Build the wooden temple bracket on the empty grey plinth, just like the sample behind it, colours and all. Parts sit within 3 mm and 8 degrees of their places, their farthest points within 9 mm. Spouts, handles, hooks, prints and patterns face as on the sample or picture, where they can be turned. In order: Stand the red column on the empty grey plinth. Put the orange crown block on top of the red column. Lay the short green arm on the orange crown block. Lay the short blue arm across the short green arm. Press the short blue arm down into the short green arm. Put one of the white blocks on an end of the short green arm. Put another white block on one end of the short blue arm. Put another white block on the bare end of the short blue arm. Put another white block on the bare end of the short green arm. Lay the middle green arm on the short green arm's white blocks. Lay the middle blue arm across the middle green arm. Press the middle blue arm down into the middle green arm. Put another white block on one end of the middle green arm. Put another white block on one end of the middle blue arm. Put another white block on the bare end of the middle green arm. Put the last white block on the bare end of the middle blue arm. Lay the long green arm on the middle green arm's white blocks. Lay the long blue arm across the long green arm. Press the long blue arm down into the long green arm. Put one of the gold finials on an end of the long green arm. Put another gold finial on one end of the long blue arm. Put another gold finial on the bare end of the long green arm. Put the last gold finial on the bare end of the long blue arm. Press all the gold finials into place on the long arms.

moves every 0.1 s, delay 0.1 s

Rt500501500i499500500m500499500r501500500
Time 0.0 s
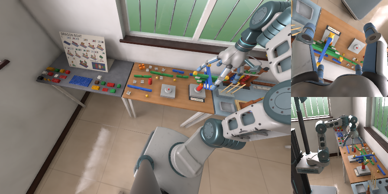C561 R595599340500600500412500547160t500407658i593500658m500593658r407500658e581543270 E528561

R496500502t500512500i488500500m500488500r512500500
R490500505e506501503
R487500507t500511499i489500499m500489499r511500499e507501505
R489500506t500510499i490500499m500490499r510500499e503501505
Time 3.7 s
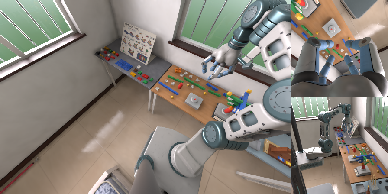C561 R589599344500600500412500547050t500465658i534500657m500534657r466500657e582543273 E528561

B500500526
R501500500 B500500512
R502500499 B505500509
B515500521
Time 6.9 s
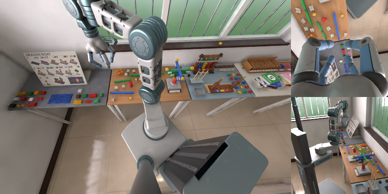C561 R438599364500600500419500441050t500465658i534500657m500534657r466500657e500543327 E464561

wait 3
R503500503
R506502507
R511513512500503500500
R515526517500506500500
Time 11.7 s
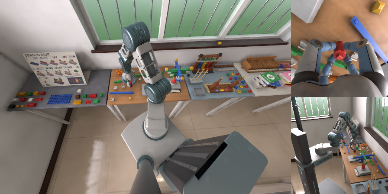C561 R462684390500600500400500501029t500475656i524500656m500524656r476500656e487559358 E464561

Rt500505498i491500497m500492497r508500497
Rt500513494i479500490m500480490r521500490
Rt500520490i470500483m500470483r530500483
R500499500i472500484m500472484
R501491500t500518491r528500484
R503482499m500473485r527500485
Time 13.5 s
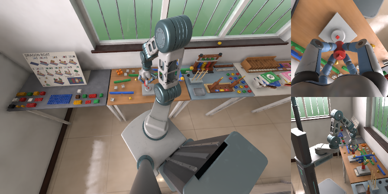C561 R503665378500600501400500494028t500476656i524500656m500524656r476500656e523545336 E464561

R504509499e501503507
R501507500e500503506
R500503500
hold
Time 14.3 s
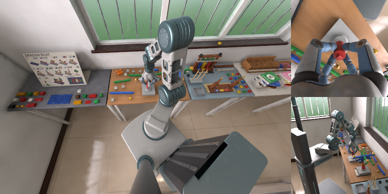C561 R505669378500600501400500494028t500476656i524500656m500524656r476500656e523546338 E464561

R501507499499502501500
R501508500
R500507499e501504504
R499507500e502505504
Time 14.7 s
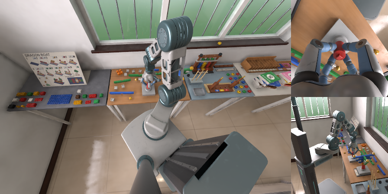C561 R505672378499600499400499496028t500476656i524500656m500523656r476500656e523547340 E464561

R500507500e499504505
R500508500
R500509500
hold
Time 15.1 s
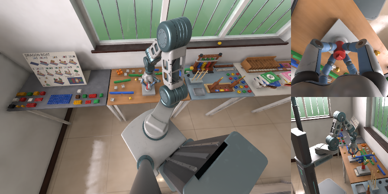C561 R505674378499600500400499496028t500476656i524500656m500523656r476500656e523548342 E464561

hold
R500503501
R500500501
hold
hold
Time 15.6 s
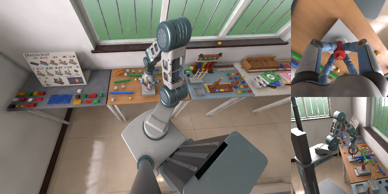C561 R505674378499600500400499496028t500476656i524500656m500523656r476500656e523548342 E464561

R500499501t500512494i479500489m500480489r521500489
Rt500504498i493500497m500493497r507500497
R500498501t500499500i501500500m500501500r499500500
R500496501t500497500i503500500m500503500r497500500
R500486501500499500500t500495500i504500500m500505500r495500500
R499475501500498500500t500485501i515500501m500516501r485500501
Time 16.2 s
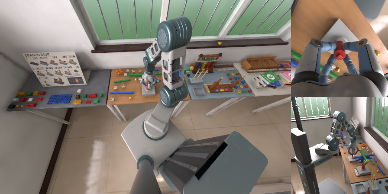C561 R505672378499600500400499496034t500473656i527500656m500526656r474500656e524547340 E464561

R496464503500497500500i516500500m500514501
R492457506500495500500i511500501r489500501
R486455511500493500500
R480459517500492500500m500502500
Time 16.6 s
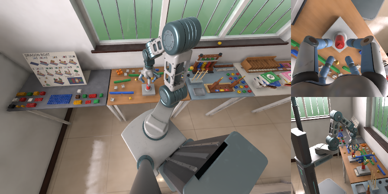C561 R502656380499600500401499490061t500459657i541500657m500540657r460500657e528544330 E464561

R472470524499491500500
R465482529499490499500
R460495532500489499500r499500500
R458505533500489500500
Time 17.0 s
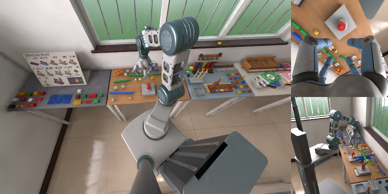C561 R490645390500600500403500476063t500459657i542500657m500541657r459500657e519545337 E464561

R458513533500489500500
R458518532501488500500
R459522531501488500500
R460524529501489500500
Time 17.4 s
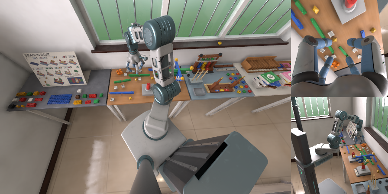C561 R473651404500600499408500460063t500459657i542500657m500541657r459500657e504553352 E464561

R460526529501489500500
R460527528501489501500
R461528527501489501500
R461529526501490500500
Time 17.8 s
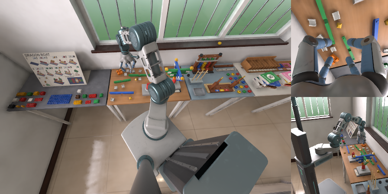C561 R456661416500600499416500446063t500459657i542500657m500541657r459500657e490565365 E464561

R459528525501491500500
R458527524501492500500
R462523521501494501500
R467519517
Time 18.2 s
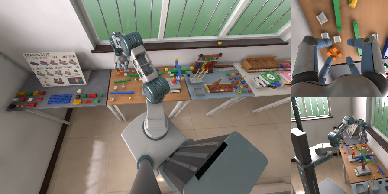C561 R439673426501600499424500436063t500459657i542500657m500541657r459500657e475581373 E464561

R476515512502499501500
R484513508
R493510505501500500500
R498508502
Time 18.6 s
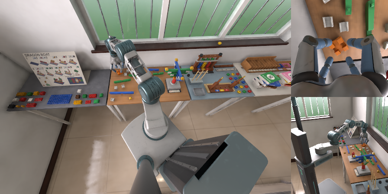C561 R430679431500600500425500434063t500459657i542500657m500541657r459500657e469590375 E464561

hold
hold
hold
hold
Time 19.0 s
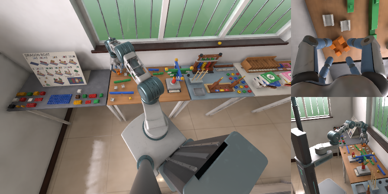C561 R430680431500600500425500434063t500459657i542500657m500541657r459500657e468591376 E464561

R500508499
R500515499
R500518500
R500516500e501512502
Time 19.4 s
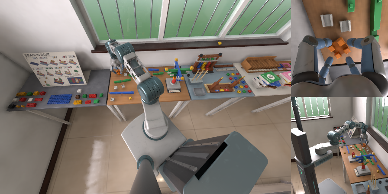C561 R430685431500600500425500434063t500459657i542500657m500541657r459500657e468593376 E464561

R500513500
R501510500
hold
R500502500
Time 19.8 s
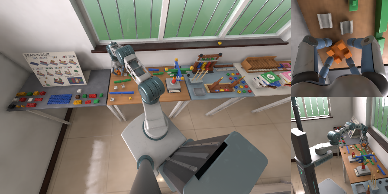C561 R430690431500600500425500434063t500459657i542500657m500541657r459500657e468596377 E464561

hold
hold
Rt500505500i494500500m500495500r505500500
Rt500502500i496500500m500497500r503500500
Rt500509497i485500495m500486496r515500496
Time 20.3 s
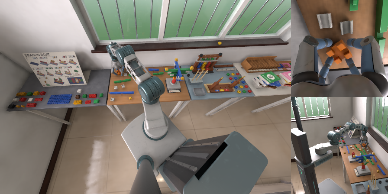C561 R430690431500600500425500434057t500462657i538500657m500538657r461500657e468596377 E464561

Rt500504500i495500500m500496500r504500500
Ri497500501m500497501r503500501
Rt500502500i494500499m500495499r507500499
Rt500511496i480500492m500480493r521500492
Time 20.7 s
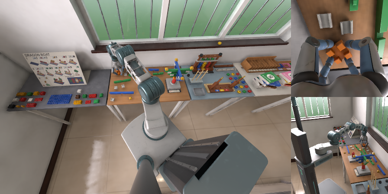C561 R430690431500600500425500434050t500465657i534500657m500534657r465500657e468596377 E464561

Rt500519491i469500484m500469485r532500484
R500498500t500518492i471500485m500472486r529500485
R501491499t500516493i472500486m500474487r528500486
R503482498i472500486m500473487r529500486
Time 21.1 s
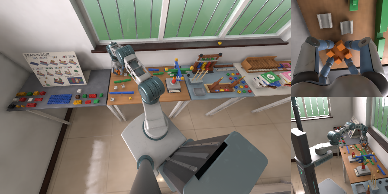C561 R430688431500600500425500434046t500467656i532500656m500532656r467500656e468595376 E464561

R511476492500502500500t500517493i471500485m500472486r530500485
R521473485500503500500i470500485
R531472479500506500500
R537473475500508500500
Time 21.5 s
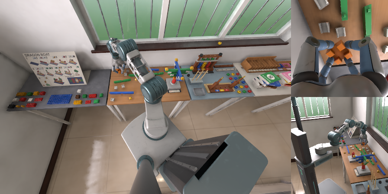C561 R438678426500600501422501438046t500467656i532500656m500532656r467500656e476581372 E464561

R539475472499510500500
R540477470499511500500
R541479470499511500500
R541480470499512500500
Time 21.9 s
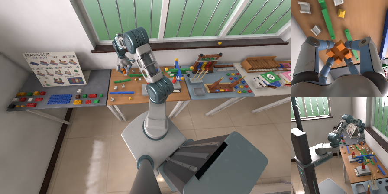C561 R455668413500600501413500451046t500467656i532500656m500532656r467500656e490564363 E464561

R541481471499512500500
R542483470499512499500
R542484470498512499500
R542485470498512500500
